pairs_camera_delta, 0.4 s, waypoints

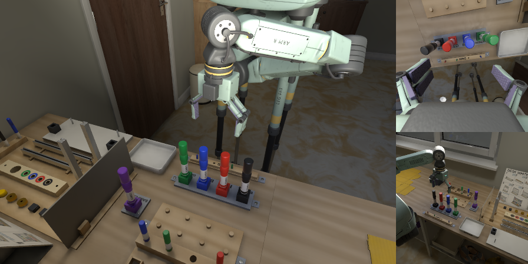R 50 -20 629, 2 78 62, -86 -31 42, 120. Base. Camera 1355, -2 -78 -62

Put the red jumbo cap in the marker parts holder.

position x=+22 y=+59 z=-8 rotation rx=-0.1 ry=-6.5 rz=-5.1 grip=-40 | base forward=+0 left=+0 turn_left=+0.0
